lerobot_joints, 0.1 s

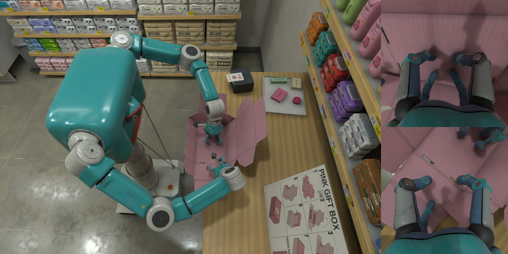R joints 48 35 -37 73 -92 91 -140, 486 -168 896, -22 51 -83, 96 -4 -28, 67, tips 0 -39 123, 39 0 123, 0 42 123, -39 0 123. L joints 74 21 -78 76 -99 70 -156, 464 -5 876, -1 -20 -98, -71 69 -13, 44, tips 0 27 120, 29 0 122, 0 -30 123, -24 0 120. Torso joints 492. Base. Camera 430 -581 1891, -7 54 -84, 100 6 -5
{"right_j1.pos": 48.3, "right_j2.pos": 34.5, "right_j3.pos": -37.4, "right_j4.pos": 72.7, "right_j5.pos": -92.4, "right_j6.pos": 90.6, "right_j7.pos": -139.8, "right_grip.pos": 53, "right_thumb_x.pos": 0.0, "right_thumb_y.pos": -38.7, "right_thumb_z.pos": 123.0, "right_index_x.pos": 38.6, "right_index_y.pos": 0.0, "right_index_z.pos": 123.1, "right_middle_x.pos": 0.0, "right_middle_y.pos": 41.7, "right_middle_z.pos": 123.4, "right_ring_x.pos": -39.3, "right_ring_y.pos": 0.0, "right_ring_z.pos": 122.9, "left_j1.pos": 73.8, "left_j2.pos": 20.6, "left_j3.pos": -77.7, "left_j4.pos": 76.3, "left_j5.pos": -98.8, "left_j6.pos": 70.0, "left_j7.pos": -155.8, "left_grip.pos": 35, "left_thumb_x.pos": 0.0, "left_thumb_y.pos": 27.4, "left_thumb_z.pos": 119.8, "left_index_x.pos": 29.5, "left_index_y.pos": 0.0, "left_index_z.pos": 122.4, "left_middle_x.pos": 0.0, "left_middle_y.pos": -29.8, "left_middle_z.pos": 122.6, "left_ring_x.pos": -23.9, "left_ring_y.pos": 0.0, "left_ring_z.pos": 120.4, "t1.pos": 492.4, "forward.pos": 0.0, "left.pos": 0.0, "turn_left.pos": 0.0}

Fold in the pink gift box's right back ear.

{"right_j1.pos": 47.1, "right_j2.pos": 32.7, "right_j3.pos": -37.1, "right_j4.pos": 77.3, "right_j5.pos": -96.3, "right_j6.pos": 88.0, "right_j7.pos": -136.7, "right_grip.pos": 51, "right_thumb_x.pos": 0.0, "right_thumb_y.pos": -38.9, "right_thumb_z.pos": 123.0, "right_index_x.pos": 39.3, "right_index_y.pos": 0.0, "right_index_z.pos": 122.8, "right_middle_x.pos": 0.0, "right_middle_y.pos": 39.5, "right_middle_z.pos": 123.0, "right_ring_x.pos": -39.6, "right_ring_y.pos": 0.0, "right_ring_z.pos": 122.9, "left_j1.pos": 72.4, "left_j2.pos": 20.2, "left_j3.pos": -78.2, "left_j4.pos": 75.5, "left_j5.pos": -99.9, "left_j6.pos": 67.9, "left_j7.pos": -156.4, "left_grip.pos": 37, "left_thumb_x.pos": 0.0, "left_thumb_y.pos": 30.2, "left_thumb_z.pos": 122.8, "left_index_x.pos": 29.0, "left_index_y.pos": 0.0, "left_index_z.pos": 122.3, "left_middle_x.pos": 0.0, "left_middle_y.pos": -29.7, "left_middle_z.pos": 122.7, "left_ring_x.pos": -28.9, "left_ring_y.pos": 0.0, "left_ring_z.pos": 122.4, "t1.pos": 492.5, "forward.pos": -0.1, "left.pos": 0.0, "turn_left.pos": 0.0}
